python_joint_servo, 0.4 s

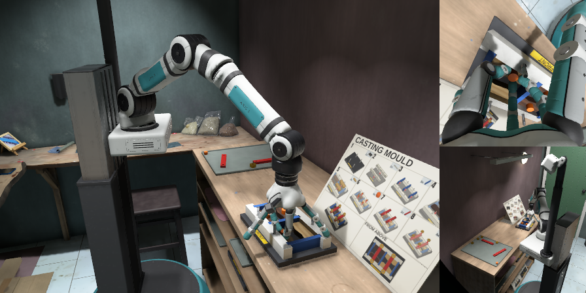R joints 46 54 75 0 51 -133, 513 -465 58, 0 0 -100, 5 100 0, 21, tips 0 -18 147, 109 -36 133, 11 15 147, -11 14 147, -105 -35 135. Torso joints 713. Base. Camera 295 -1234 584, 6 94 -33, 100 -7 -3
arm.servo_j([0.799, 0.945, 1.308, -0.001, 0.885, -2.320])
arm.gripper.move(0.021)
arm.move_thumb(0.000, -0.018, 0.147)
arm.move_index(0.109, -0.036, 0.133)
arm.move_middle(0.011, 0.015, 0.147)
arm.move_ring(-0.011, 0.014, 0.147)
arm.move_little(-0.105, -0.035, 0.135)
torso.move(0.713)
base.move(0.000, 0.000, 0.000)

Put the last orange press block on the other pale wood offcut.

arm.servo_j([0.779, 0.816, 1.432, -0.001, 0.890, -2.300])
arm.gripper.move(0.028)
arm.move_thumb(0.000, -0.023, 0.147)
arm.move_index(0.113, -0.037, 0.128)
arm.move_middle(0.014, 0.019, 0.147)
arm.move_ring(-0.013, 0.019, 0.147)
arm.move_little(-0.112, -0.036, 0.130)
